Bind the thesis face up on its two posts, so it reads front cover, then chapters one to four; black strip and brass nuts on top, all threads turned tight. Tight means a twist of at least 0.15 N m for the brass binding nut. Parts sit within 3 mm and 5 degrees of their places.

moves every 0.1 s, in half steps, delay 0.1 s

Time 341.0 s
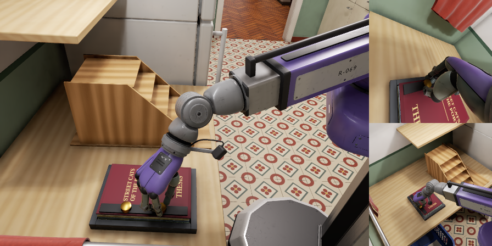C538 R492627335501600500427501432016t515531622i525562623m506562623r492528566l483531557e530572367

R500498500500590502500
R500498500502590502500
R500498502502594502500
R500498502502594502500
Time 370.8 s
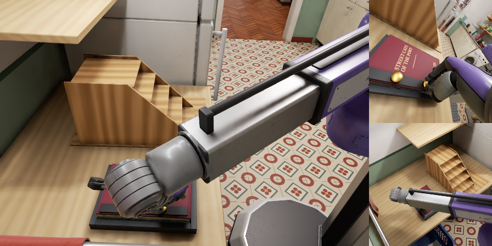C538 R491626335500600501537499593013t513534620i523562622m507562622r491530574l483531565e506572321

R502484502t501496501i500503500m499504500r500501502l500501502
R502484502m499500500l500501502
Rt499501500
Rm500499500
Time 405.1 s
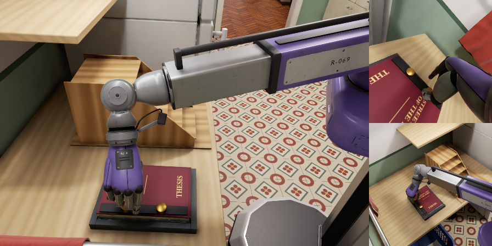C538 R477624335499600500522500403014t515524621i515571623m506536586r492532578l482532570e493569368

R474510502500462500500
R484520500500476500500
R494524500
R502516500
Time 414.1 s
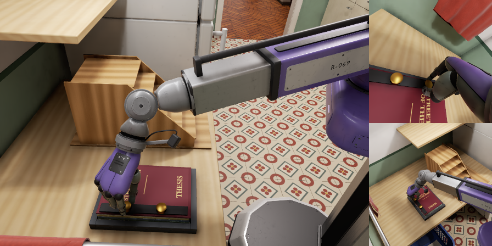C538 R472628335500600500459500409004t517529623i516563622m507532570r492528564l483531556e504573369

R500498502500444500500r501500500
R500498500500428500500t500497499i499503500
R502498500500424500500t498506498i501494499m499504516r498503513l499501514
R502498502500424500500t500521493i504479494m499503513r499502510l499501512
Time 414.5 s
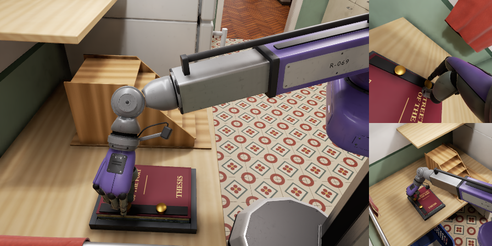C538 R472628335500600500489500401006t517527622i515565623m507532570r493528564l483531556e496573369

R502498502500428498500t502533486i506467487m500501506r499501503l500501506
R500498502500452498500t503536483i507464484m501499496r500499496l501500497
hold
Rt499534483m500499496r500499496l501500496
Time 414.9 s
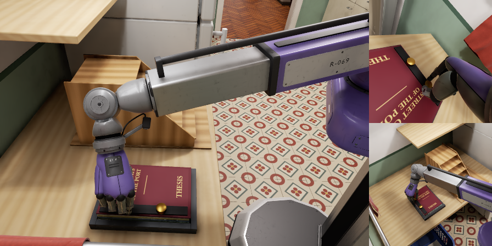C538 R472628335500600500533500406002t520531621i516561622m507534580r492530572l483531564e484574366

R498498500t498533483i507465484m500499496r500499496l501500496
Rm500499496r500499496
Rm500499496r500499496l501500497
R498498500500514500500
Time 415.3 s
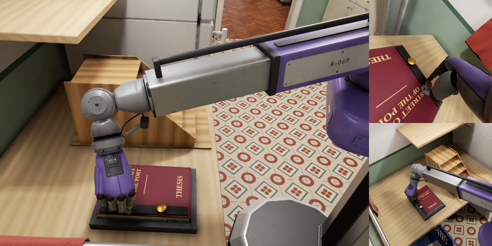C538 R473628335500600500535500406000t521532621i516561622m507533575r492529568l483531559e483574366

R498498500500532500500t497533483m500500497r500500497
R498498500498552502500
R498498500498566502500
R496498500500574502500
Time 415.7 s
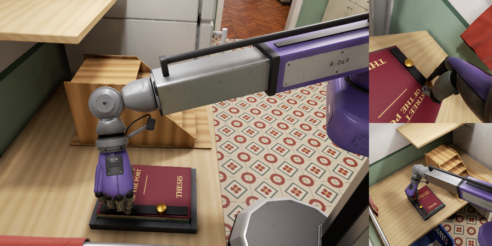C538 R473628335500600500516500401000t519531622i516561622m507532571r492528565l483531557e488574368

R494498500500572502500m500500499r500501498
R494498500498548502500
R492498502498522502500
Rt502532483i505470485r499500498
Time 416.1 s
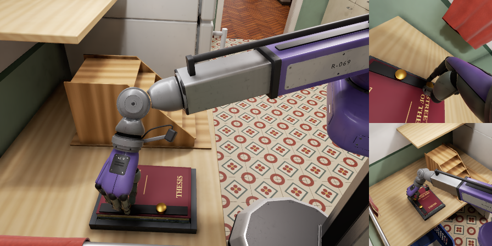C538 R474628334501600500473500404000t518533621i517557621m507532570r492529565l483531557e501573369

Rt498522488i504477488
hold
hold
hold
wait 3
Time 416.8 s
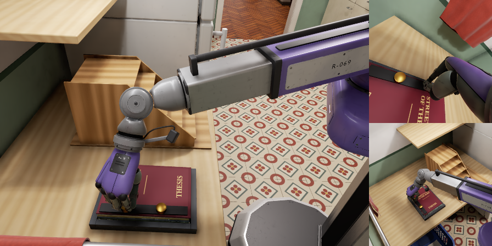C538 R474628334501600500471500404000t523542618i518551620m507532570r492529564l483531557e501573369

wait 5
R494498506t498520489i503479489m500500501r500500499
R498492504t495509495i501491496m500501506r500500503l501500505
Rt493492502i498510502m499503513r500501506l501499508
R496492504t493483504i497519503m499504511r499503512l499501509
R492494506t492481504i497520503m499503509l499501507
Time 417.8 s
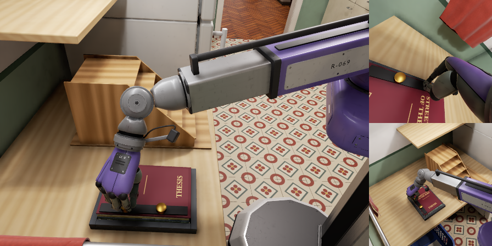C538 R474627334500600500470500405000t522539619i518555620m506534579r492529570l483530562e502572369

R494498504t493484502i497515502m500502506r499502506
R496500502t498495500i499505500l500501505
R498500502t500501500i500499500
hold
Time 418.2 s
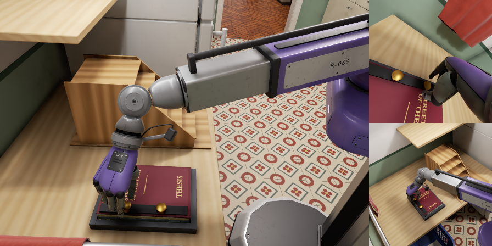C538 R472627335500600500470500405017t514522622i515572623m506537587r491532578l482532569e501572369

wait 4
R502498502
hold
R502500502
hold
R500500502
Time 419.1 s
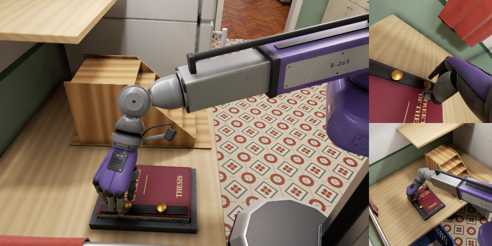C538 R472627335500600500470500405014t514525622i515570623m506537587r491532579l482532570e501572369

hold
hold
hold
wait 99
R504500502500482500500
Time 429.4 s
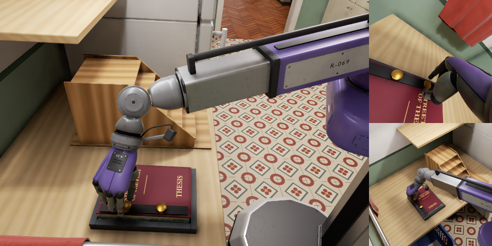C538 R472627335500600500470500405014t514525622i515570623m506537587r491532579l482532570e501573369

R504504502500464500500
R502504500500446500500
R500502500500440500500
R500500502500446500500
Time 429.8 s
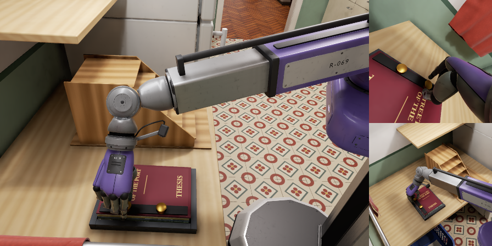C538 R472628335500600500497500400014t515525622i515570623m506537587r491532579l482532570e495573369

R502500502500458500500
R502498502500476500500
Rt501502500i500498500
Rt500505500i500494500
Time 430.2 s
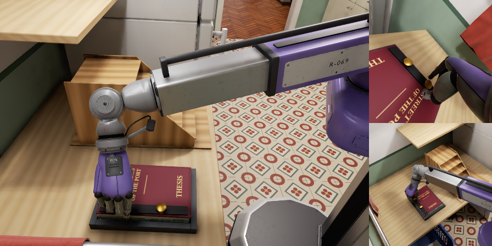C538 R472629335499600500522500402014t515525622i515570623m506537587r491532579l482532570e487574368

hold
Rt500502500i500494499
Rt500499499i501495499
Rt500499500i500499500
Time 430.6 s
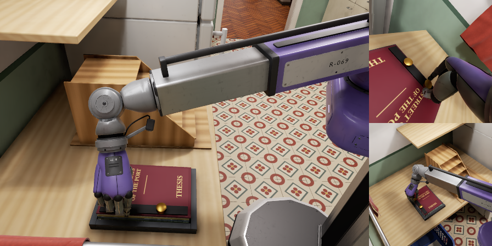C538 R472629335500600500522500402008t515527622i515564622m506537587r491532579l482532570e487574368

Rt502515496i502489498m500499498r500499497l500500499
R502498502t503529489i504475492m500498496r500499496l501499497
Rt505537482i507465485m500498496l501499496
Rm500498496r500499496l502499496
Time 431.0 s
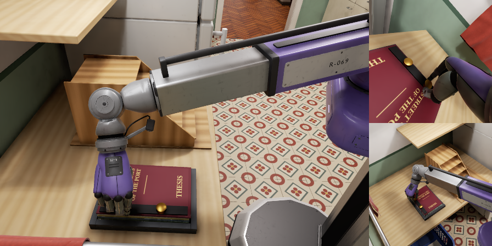C538 R472629335500600500522500402004t515529622i516562622m506535584r491531576l482531568e487574368

Rt503530487i505471488m500498496r500499496l502500496
Rt502522493i503480494m500499496r500499496l501500496
R502496500500502500500t502518494i503484495m500499496r500499496l501499496
R502496502500512500500m501499496r500499496l500499496
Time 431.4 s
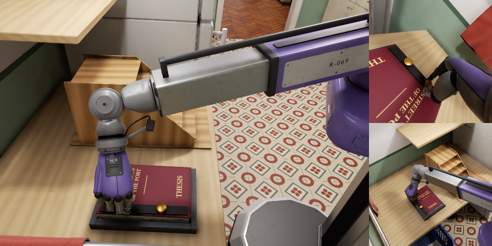C538 R472629335500600500522500402003t515529622i516561622m506534579r491530572l484531562e487574368

R500496502500528500500t502520493m501499496r500499496l500500497
R502496502500548500500m500499496r500499496
R502496502500562500500i501484495m500499496r500500496l500501498
R502496502500560500500t504522492i501482494m500499496r500500496
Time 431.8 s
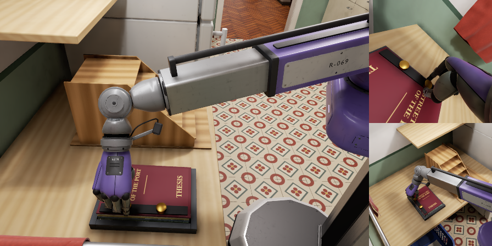C538 R472629335500600500498500400003t513529622i518561622m507532574r491529568l483531558e491574369

R502496502500548502500t507525491i502479493m500500497r500500496
R500496502500528502500t510527489i504477492m500501498r500500496
Rt511530487i505473490m500501498
Rt511533484i506469487
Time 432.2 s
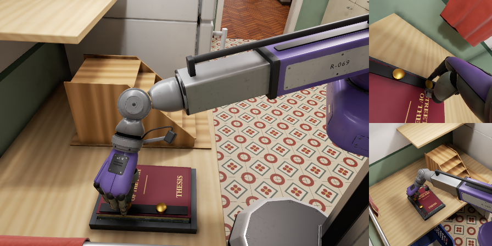C538 R472629335500600500470500404002t510530622i516561622m507532571r492529565l483531556e501574369

Rt511536482i507466485
Rt512538481i507465484
Rt506520493i503481494r500500499
Rt500499500i499500500r500500501l501500500
R502494502i499501500r499500500l501500500
Rt500499500r500500499l499500500
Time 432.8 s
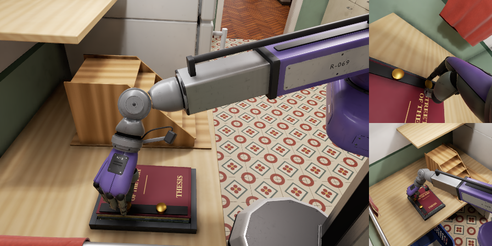C538 R472629335500600500470500405004t511528622i516562622m507533570r492529565l483531556e501574369

R502494500i499500500r500500499l499500500
R502492500t500499500
R502492500t500496499i499504500m500500501r500500501l501500501
Rt503494499i500508500m500502505r500500503l501499505
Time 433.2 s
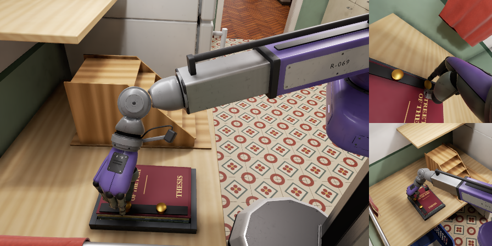C538 R472628335500600500470500405007t511527622i515564622m507533570r492529565l482531556e501573369

Rt504496500m500501510r500502509l501499508
Rt503500500i500504500m499502512l500500507
Rt502502500r500501506
Rt501502500m500501503r500501503l499502507
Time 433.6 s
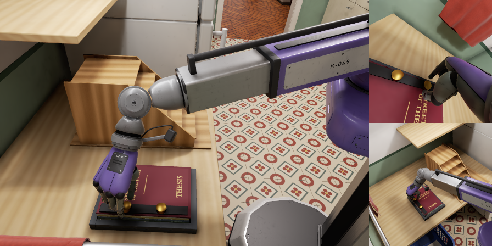C538 R472628335500600500470500405015t514523622i515571623m507534581r492530574l483530563e501573369

Rm500501503r500501504l499502507
Rm500501503
hold
Rm500501502
hold
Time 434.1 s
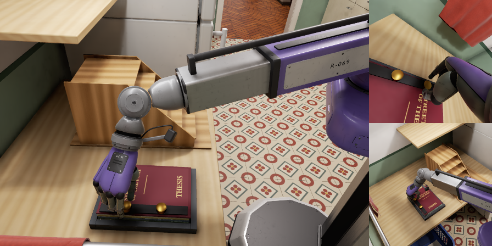C538 R472628335500600500470500405014t515524622i515571623m507536586r492531578l482532570e501573369

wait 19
R500500502500486500500
R500502502500470500500
R500502502500456500500
R502502502500450500500
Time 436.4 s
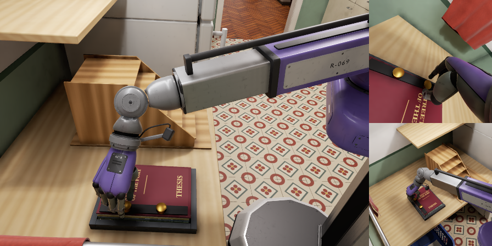C538 R472628335500600500480500402014t515524622i515571623m507536586r492531578l482532570e498573369

R500500502500454500500
R500500502500464498500
R502498502500480498500
R502498502t501501500i500502500
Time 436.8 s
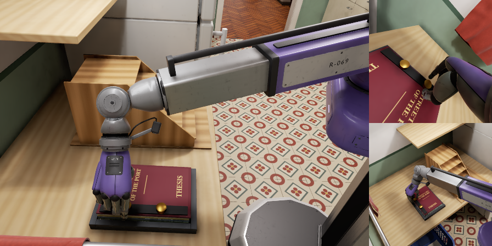C538 R472629335500600500510500400014t515524622i515571623m507536586r492531578l482532570e490574368

Rt501505500i500499500
Rt500504500
Rt500504500
Rt500499500
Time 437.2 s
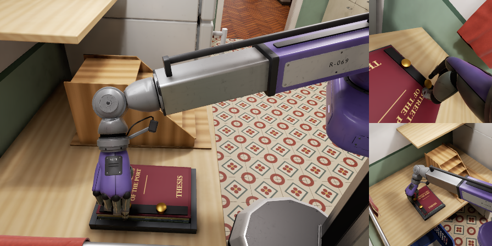C538 R472629335500600500513500401011t515527622i515570623m507536586r492531578l482532570e489574368

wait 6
Rt500504499
Rt501515495i501488498m500499498r500499497l501499498
Rt500502500i500501500m500500501r499500500l500500501
Rt500498501i500501501l500500501
Rt501507499i501498500m499500500r500500499l500500501
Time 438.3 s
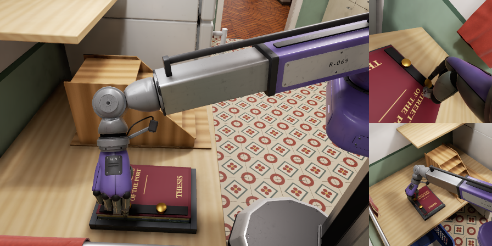C538 R472629335500600500513500401006t515530621i516565622m507536585r492531577l482532569e488574368

Rt502522492i502480495m500499496r500499496l501500497
Rt504534484i505468488m500498496l502499496
Rt504533483i505471488m501498496r500499496
Rt505534483i506470488m500498496r500499496l502500496
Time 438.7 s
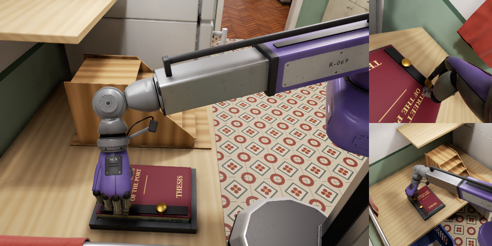C538 R472629335500600501513500401003t515531621i516563622m506535584r491530575l482532568e489574368

Rm500498496r500499496l502500496
Rm500499496r500499496l501500496
Rm500499496r500499496l501499496
Rm500499496r500499496l500499496
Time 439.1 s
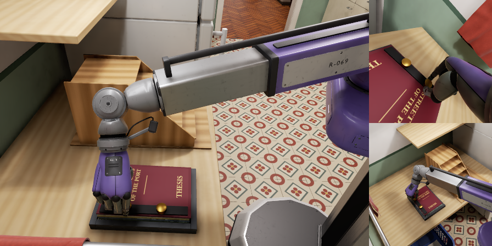C538 R472629335500600500513500401002t515531621i516562622m507533579r492529572l483531563e489574368

Rm500499496r500499496
Rm500499496r500499496l500500498
hold
Rm500500497r500500497l501501499
hold
Rm500500497r500501497
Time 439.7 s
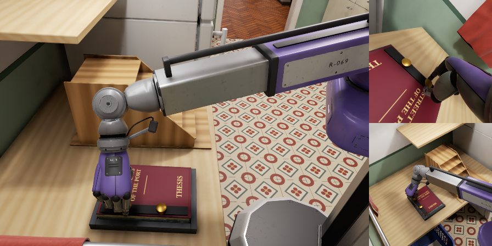C538 R472629335500600500513500401001t515531621i516563622m507532572r492528566l483531557e489574368

hold
R502494500
R502492500
hold
R502492500
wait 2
R502494500
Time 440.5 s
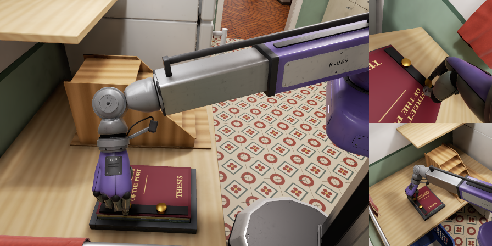C538 R472629335500600500513500401001t515531621i516562622m507532570r492529565l483531557e489574368

R502496500
R502498500
R502500500
R502502500
hold
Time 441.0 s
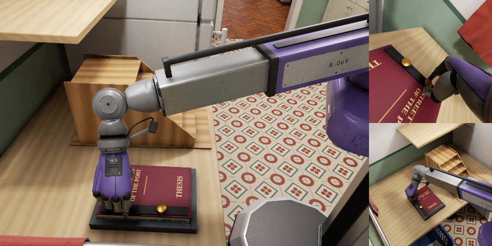C538 R472629335500600500513500401001t515531621i516562622m507532570r492529565l483531557e489574368

hold
hold
hold
hold
hold
hold
hold
R502498500
R502496500
R502494500
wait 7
Rt505535481i506470487r500500498
hold
hold
hold
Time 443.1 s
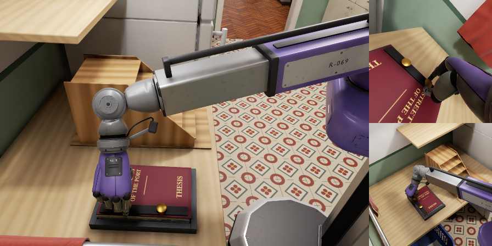C538 R472629335500600500513500401001t515531621i516562622m507532570r492528565l484531556e489574368

hold
R502494500500510500500
R502494500500524500500
R502494500500542502500
R502494502500552502500
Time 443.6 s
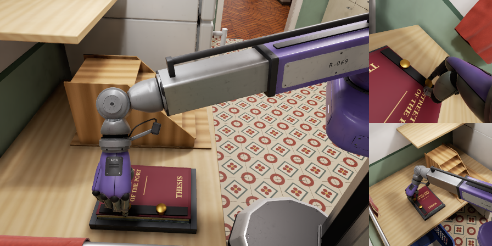C538 R472629335500600500503500400001t513531621i516562622m507532570r492528565l484531556e490574368

R502494502500550502500
R500494500500540500500
R500494500500522500500
R500494502500508502500t512535481
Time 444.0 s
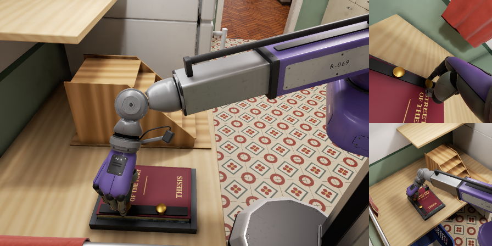C538 R472629335501600500472500404000t509532621i516562622m507532570r492528565l484531556e499574369

R500494502500502502500
hold
Rt514535481
hold
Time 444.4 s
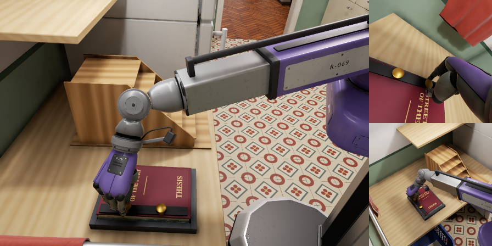C538 R472629335500600499471500404000t509532621i516562622m507532570r492528565l484531556e500574369

hold
hold
hold
hold
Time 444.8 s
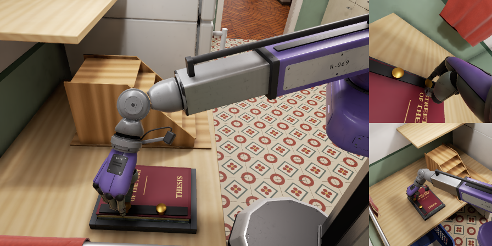C538 R472629335500600500471500404001t511531621i516562622m507532570r492528565l484531556e500574369

Rt508521492i503483495r500500499
Rt501502500i500498500r500500499l500500501
Rt500499500i499500500r499500500l499500500
Ri499500500r500500499l501500500
Rt500500499i500500499r500500499l501500500
Rt500500499i500500499r501500500l501500500
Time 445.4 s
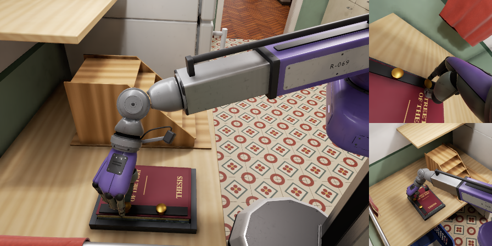C538 R471629335500600500471500404004t511529622i516564623m507532570r492528565l483531556e500574369

Rt501498500i500503500
Rt501498499
Rt501498500r499500500
Rt501498500i499502500m500500503r499500503l500499504
Rt502497501i499503501m500501506r499499505l499500508
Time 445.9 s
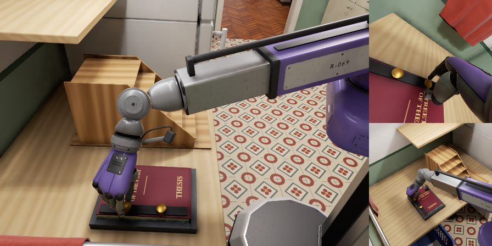C538 R472629335500600500470500404008t511527621i516567622m507532570r492528565l484531556e500574369

Rt503498501i499504501m500503512r499502508l499500506
Rr500501505l499502509
Ri499500500m500502505r500501504
Rt501500500i500499500m499501503r500502504l500501506
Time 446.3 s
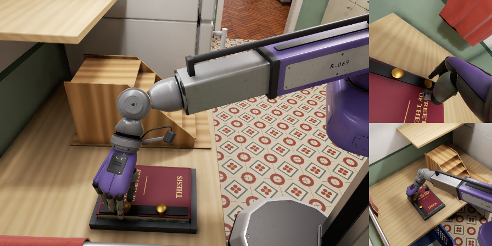C538 R472629335500600500470500404014t514524622i515572623m507534582r492529573l482531565e500574369

Rm499501504r500501503l500501504
Rl500501502
R502500502m500501503r499501501l500500502
R502502502l500500501
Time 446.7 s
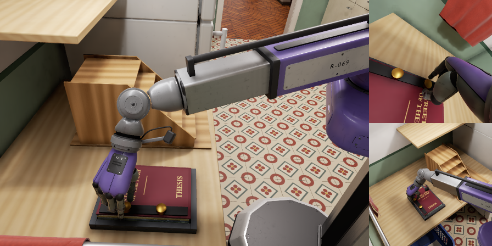C538 R472629335500600500470500404014t515524622i515570623m506535585r492531577l482532570e500574369

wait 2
R502498500
R502496500500498500500
R502494500500482500500
R502494502500462500500
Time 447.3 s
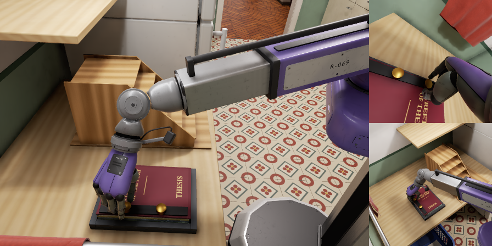C538 R472629335500600500472500404014t515524622i515570623m506536586r491532578l481532570e500574369

R500496502500442500500
R500498502500434500500
R500498502500440500500
R502496502500452500500
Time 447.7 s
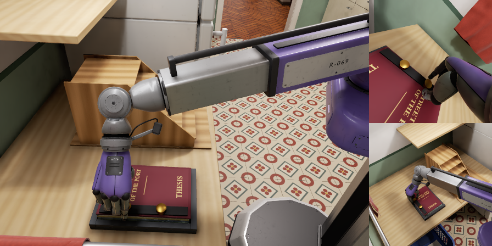C538 R472629335499600500510500401014t515524622i515570623m506536586r491532578l481532570e491574369

R502496502500472500500
Rt500501500i500495499
Rt500505500i500492499
Ri500494499
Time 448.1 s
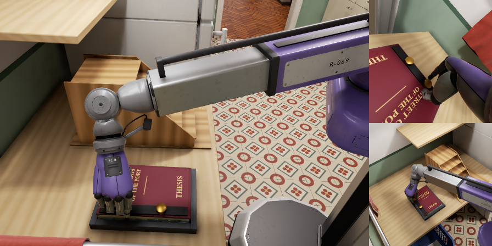C538 R472629335499600500527500404012t515525622i515567623m506536586r491532578l481532570e485574367

Rt500504500i500499500
Rt500504500i500504500
Rt501512496i501490498m500500499r500499498l501500499
Rt503525489i504475492m500498496r501499496l502499496
Rt505535481i507464485
